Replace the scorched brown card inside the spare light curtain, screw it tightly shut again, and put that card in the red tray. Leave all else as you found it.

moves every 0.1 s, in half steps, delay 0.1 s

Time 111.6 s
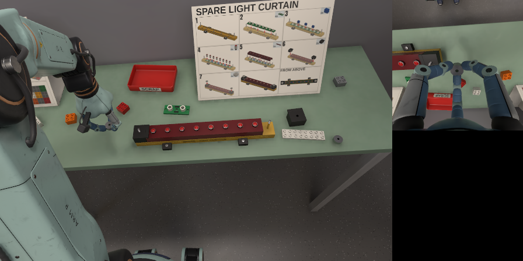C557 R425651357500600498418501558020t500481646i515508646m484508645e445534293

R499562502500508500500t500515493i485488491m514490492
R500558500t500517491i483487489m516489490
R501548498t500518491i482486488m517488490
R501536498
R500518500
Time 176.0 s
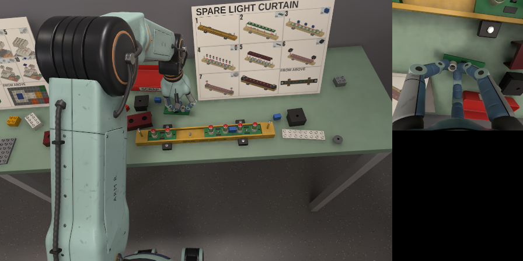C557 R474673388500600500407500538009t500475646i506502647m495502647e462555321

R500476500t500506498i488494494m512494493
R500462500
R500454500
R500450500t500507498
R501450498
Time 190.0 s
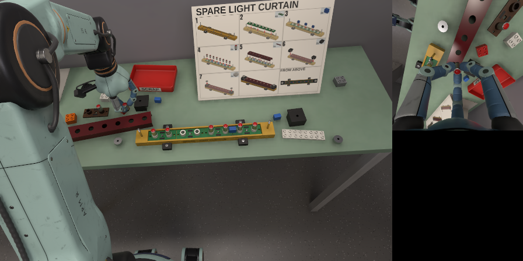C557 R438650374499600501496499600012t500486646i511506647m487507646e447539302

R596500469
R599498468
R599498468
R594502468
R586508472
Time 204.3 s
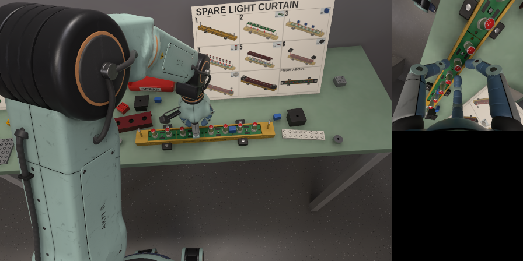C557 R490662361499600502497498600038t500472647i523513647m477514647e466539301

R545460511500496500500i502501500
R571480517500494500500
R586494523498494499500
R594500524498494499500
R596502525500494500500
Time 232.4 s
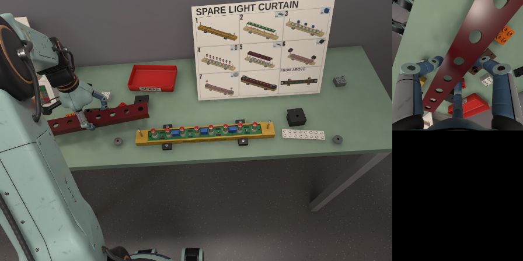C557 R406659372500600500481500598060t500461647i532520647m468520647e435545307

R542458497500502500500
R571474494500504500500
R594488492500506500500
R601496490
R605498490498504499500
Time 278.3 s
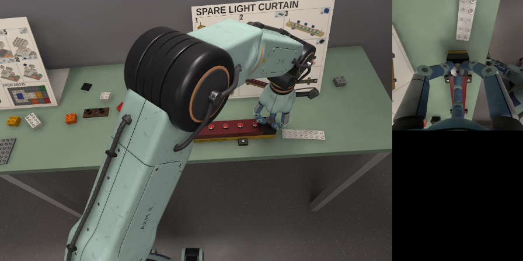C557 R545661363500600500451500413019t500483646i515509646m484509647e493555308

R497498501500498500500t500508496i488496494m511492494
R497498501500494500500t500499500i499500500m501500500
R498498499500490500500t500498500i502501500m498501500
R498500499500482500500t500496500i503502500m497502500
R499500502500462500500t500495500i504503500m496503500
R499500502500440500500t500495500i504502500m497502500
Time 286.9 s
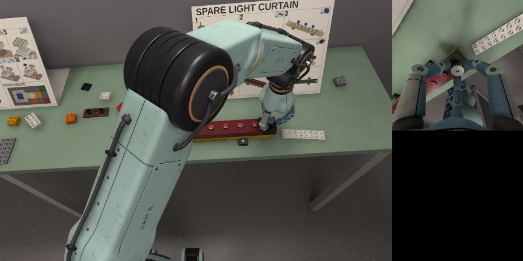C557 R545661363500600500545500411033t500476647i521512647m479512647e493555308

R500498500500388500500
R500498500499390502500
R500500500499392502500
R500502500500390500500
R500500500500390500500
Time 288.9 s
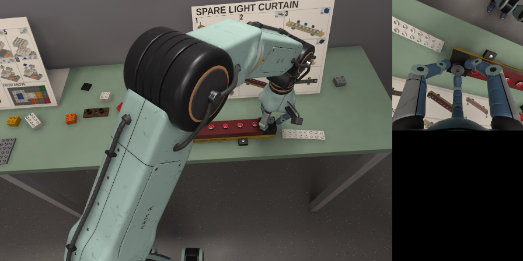C557 R545661363500600500400500505032t500476647i521512647m479512647e493555308

R500500500500400500500
R500500500500438500500
R500500500500478500500
hold
hold
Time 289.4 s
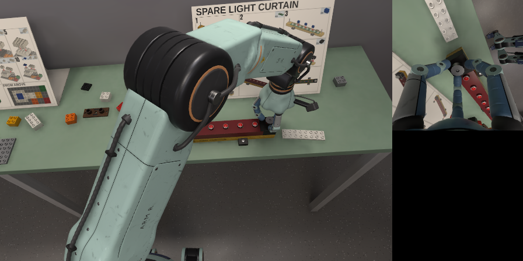C557 R545661363500600500414500448032t500476647i521512647m479512647e493555308

R500500500502504501500t500505500i496497500m505497500
R500500500502506501500
R500500500500506500500t500505500i496497500m506497500
R500500500498506499500t500505500i495497500m503498499
R500500500500508500500t500501500i499499500
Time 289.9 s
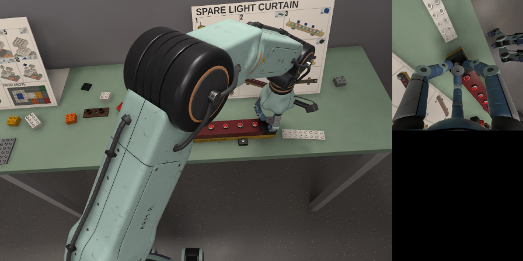C557 R545661363500600500412500452024t500481647i518510647m483510648e493555308

R500502500500516500500t500507497i491495496m510494495
R500502500500536500500t500513493i483491490m518489490
R500500500500560500500t500518491i478488486m523486485
R501500498500584500500t500517491m522486486
R501500498500602500500t500515492i481490489m519487488
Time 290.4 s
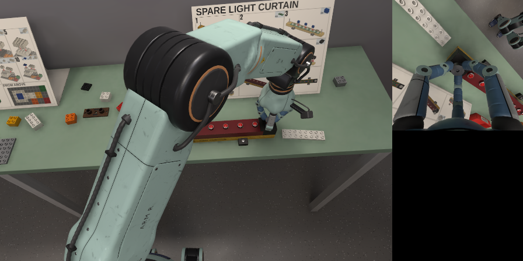C557 R545661363500600500401500486020t500482646i516509646m485510647e493555308

R500500500500610500500t500516492i480489488m521486487
R500498500500610500500
R500498500500610500500m521485487
R500500500500612500500
R500498500500612500500
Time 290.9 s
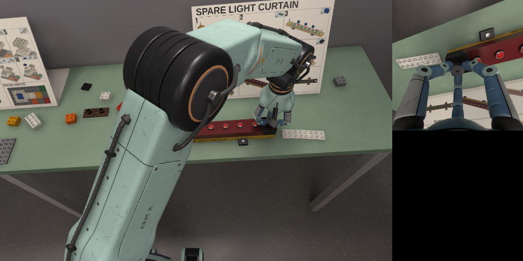C557 R545661363500600500438500578020t500482646i516509646m485510647e493555308

R500498500499612502500
R500500500499612502500
R500500500500610500500
R498498499500612500500
R498498499500612500500
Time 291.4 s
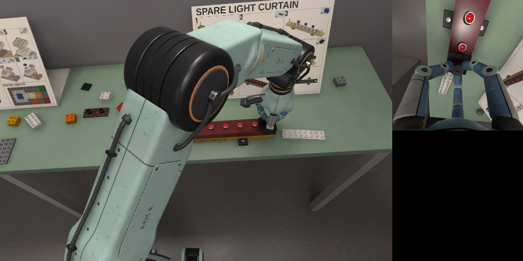C557 R545661363500600500538500593020t500482646i516509646m485510647e493555308

R500498500500612500500m520484486
R499498502500612500500
R499498502500612500500
R500498500500612500500
R500498500500612500500
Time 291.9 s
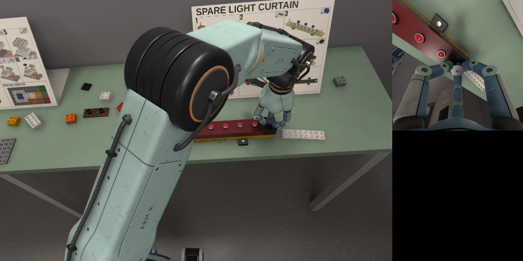C557 R545661363500600500599500512020t500482646i516509646m485509647e493555308

R499498502500612500500
R499498502501612498500t500515492i481491489m517484488
R501498503501604498500t500517491i478491487m518482486
R501498503500564500500i476493487m517482487
R503498503500524500500i475495487
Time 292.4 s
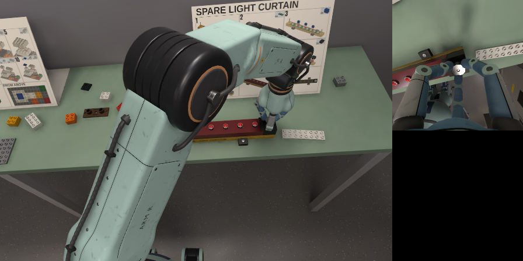C557 R545661362500600499565500424020t500482646i519505646m487510646e493555308

Ri474496487m516483488
R504498501
R504498501503506499500i474497487m516481487
R504498501501544498500
R503498499500578500500i475498488m517480487
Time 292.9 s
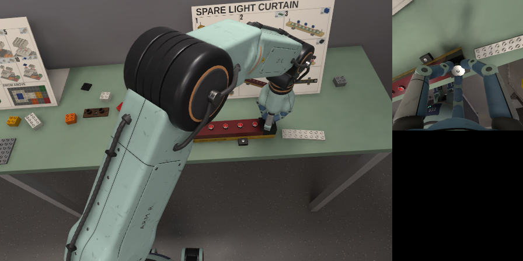C557 R545661363500600500556500417019t500483646i517504646m485511647e493555308

R501498498500558500500i476501488
R501498498500520500500i475504488m515476486
Ri474505488m514474486
Rt501515492i474506489m514473486
R499498497501502498500t500512494i480502491m514481489
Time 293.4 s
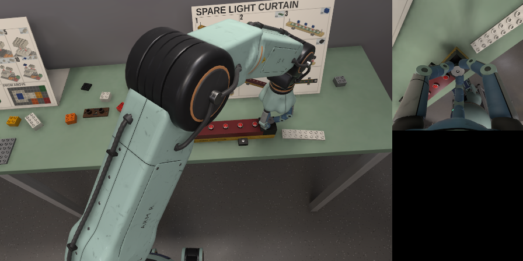C557 R545661363499600500527500404019t500483646i517502645m487513646e493555308

Rt500504498i494500498m504494497
Rt500499500i501501500m499501500
Rt500497500i502502500m497501500
Rt500496500i503504500m495502500
R500500500t500493500i505507500m492501500
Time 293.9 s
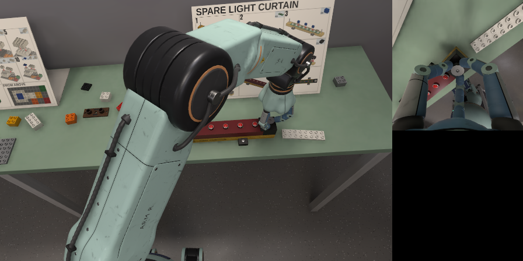C557 R545661363500600500526500403024t500480646i520502645m485514646e493555308

Ri504510501m494499500
Rt500497500i502507501m496498500
Ri500504501
Rm499499500
hold
Rt500500501i499501500
hold
R500498500t500493500i505504500m494503500
R500486500t500482500i516509500m484509500
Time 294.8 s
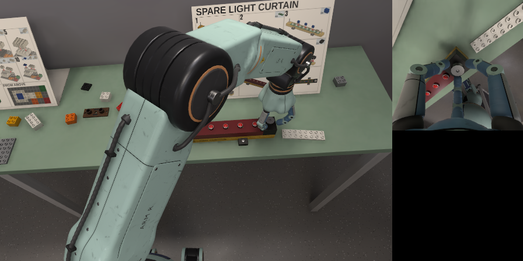C557 R545661363500600500526500403035t500474647i522513647m478513646e493555308

R499470502t500483500
R492452503500492500500
R480444507499484502500
R460460514500468500500
R442484522500452500500
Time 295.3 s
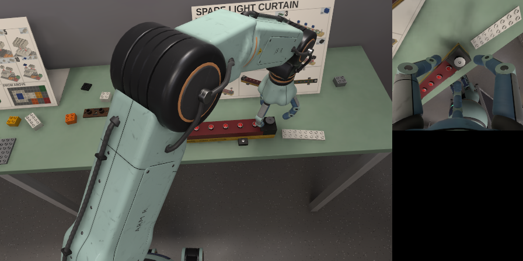C557 R543652364500600500531500405071t500456647i538522647m463522647e490551306

R430496526500444500500
R427500527500442500500
R424500528499440502500
R424500528499440502500
R424500528500440500500
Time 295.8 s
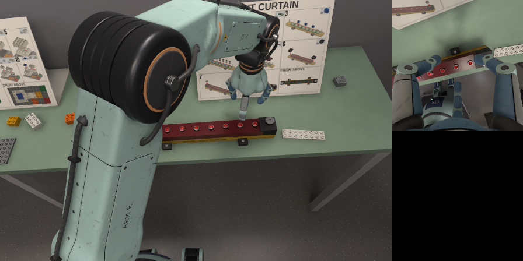C557 R524649370500600500574500433072t500456647i538522647m462522647e480547306

R425500526500440500500
R425500526499442502500
R424500528499442502500
R424500528502440501500
R425500526502440501500
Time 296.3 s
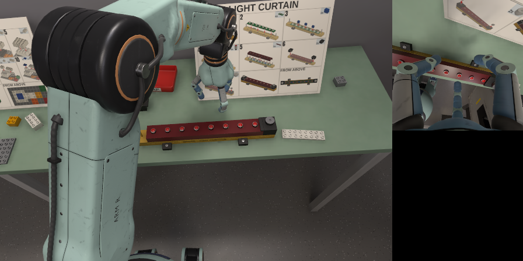C557 R503649378500600500599500484072t500456647i538522647m462522647e471546308

R425500526499442502500
R427500527499442502500
R426500529499440502500
R424500528500440500500
R425500526502442501500
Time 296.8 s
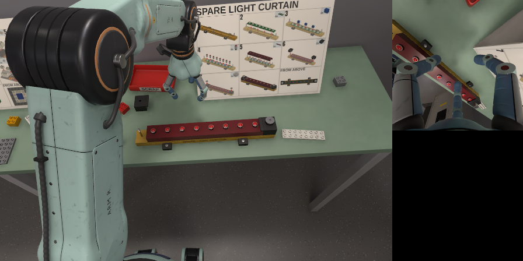C557 R482649386500600500591500541072t500456647i538522647m462522647e464546311

R425500526501440503500
R427500527499442502500
R424502528500440500500
R425500526500440500500
R427500527500440500500
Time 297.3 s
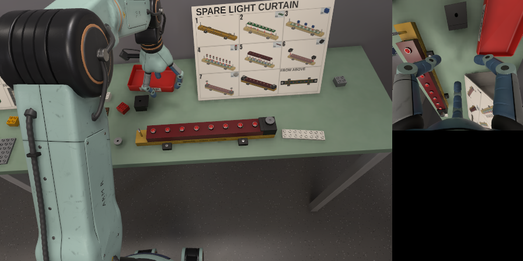C557 R462649393500600500554500584072t500456647i538522647m462522647e456549315

R428502525501442503500
R430504526501444503500
R442520522500454500500
R457540515500466500500
R477552508502482501500
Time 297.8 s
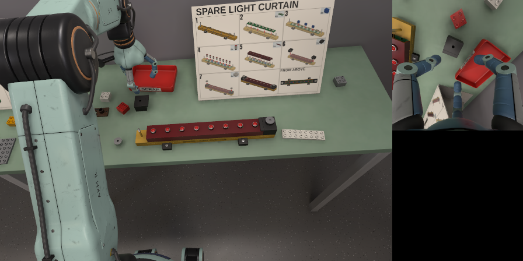C557 R442651400500600500503500600072t500456647i538522647m462522647e449554320

R493554502
R500546500
R500534500
R501520498
hold
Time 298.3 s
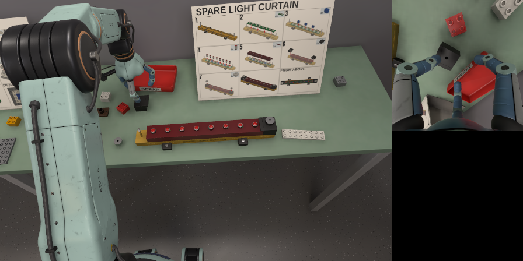C557 R439664401500600500495500600072t500456647i538522647m462522647e447559325

R500500500500500500500
hold
hold
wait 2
Rt500482499i492496501m507496501
Ri495497502m505497502
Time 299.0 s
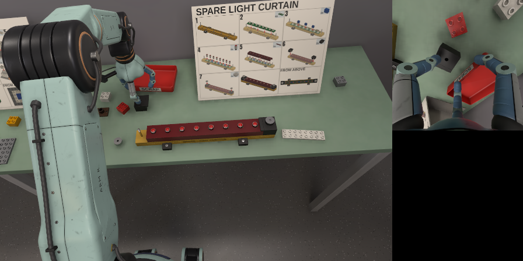C557 R439665401500600500495500600072t500456647i538522647m462522647e447559325

Rt500486499i495497502m505497502
Rt500492500i495497502m505497502
Ri494497502m505497502
Ri494497502m506497502
Ri494496501m506496501
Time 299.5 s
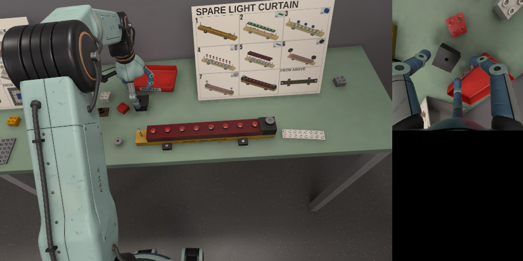C557 R439665401500600500495500600074t500435646i530517650m470518650e447559325

Ri492495500m508496500
Ri491495499m509495499
Ri490495498m509495498
Ri490495498m509495498
Ri491494497m509495498
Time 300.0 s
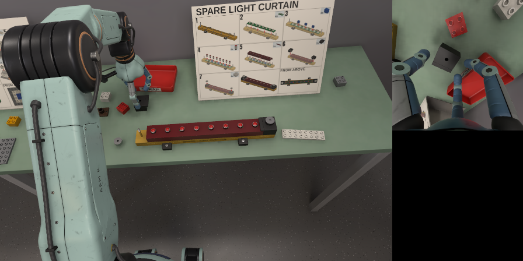C557 R439665401500600500495500600057t500434646i519511650m481511650e447559325

R500502500i491494497m508495498
R501508503i494496498m507496498
R500516504
R499526502500502500500
R500532500
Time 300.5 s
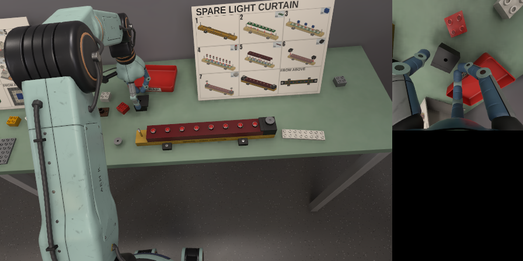C557 R439667401500600500495500600040t500434646i508504647m492505647e447561326

R501528498
R500520496
R500510496
hold
hold
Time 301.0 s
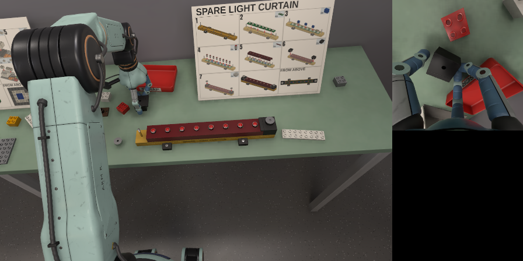C557 R439673401500600500496500600039t500434646i507504647m492505647e447563327

Rt500512500i496498500m504497500
hold
Rt500510500
Ri495498497m505497497
Rt500510500i489494492m512493492
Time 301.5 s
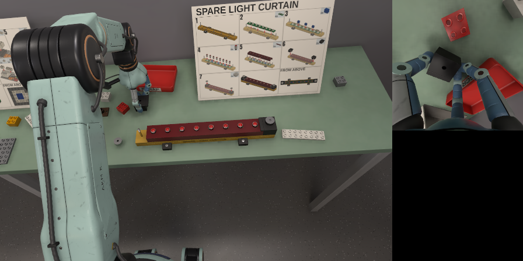C557 R439673401500600500496500600032t500443646i507504648m493504648e447563327

Rt500516499i483490487m518490487
R500494500t500518499i481489487m519489486
R500480500t500518499
R500464500
R500454500
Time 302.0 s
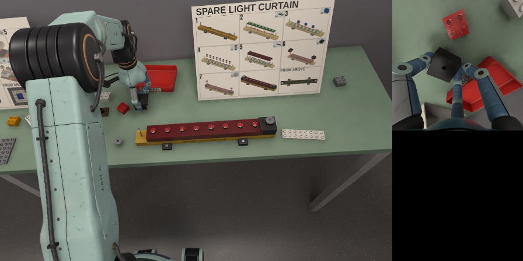C557 R439670401500600501496499600029t500444646i505503647m495503647e447562327

R499448502
R500448500
R501446498
R502444494
R505450476
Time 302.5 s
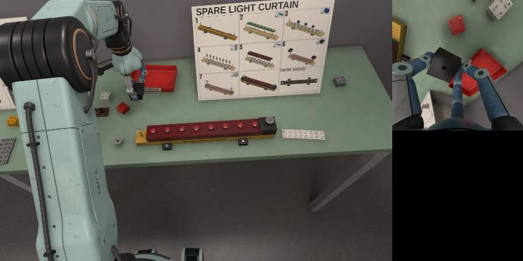C557 R439655401500600501496499600029t500444647i505503647m495503647e447556322

R508472447
R512490421
R514504404
R515512401
R514514404
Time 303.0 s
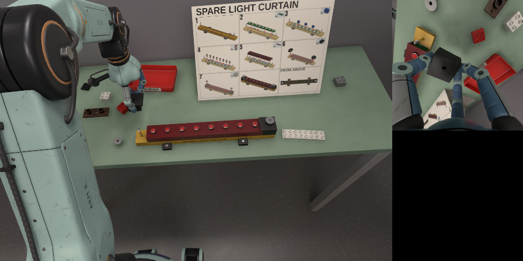C557 R442651382500600501496499600029t500444647i505503647m495503647e449544309

R512510421
R509506445
R505504472
R502502490
hold
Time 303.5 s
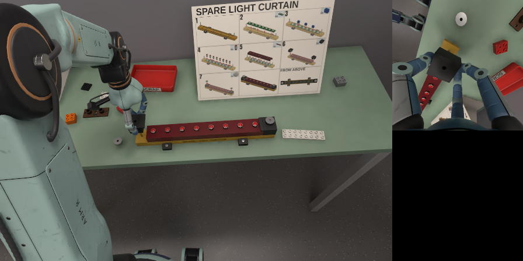C557 R445653366500600501496499600029t500444647i505503647m495503647e450536297

R500500500498502499500
R500500500
hold
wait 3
R498500499497500501500
hold
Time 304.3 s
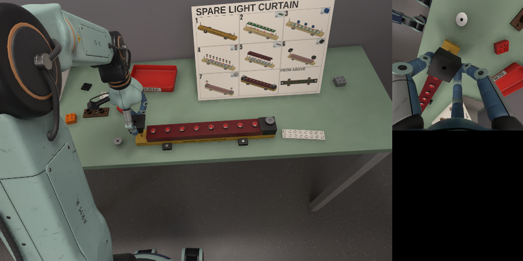C557 R445653366500600500497500600029t500444647i505503647m495503647e450536298

hold
R500500500
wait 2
R500510500
R500522500
R500528500
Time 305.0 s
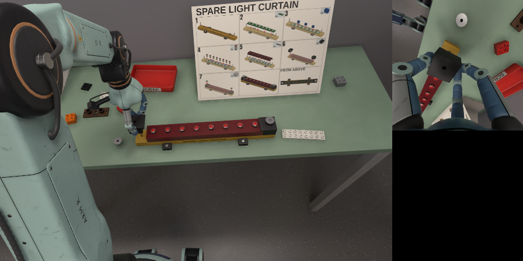C557 R445654366500600499497501600029t500444647i505503647m495503647e450537299

R500530500
R500526500
R500522500
R501514498
hold
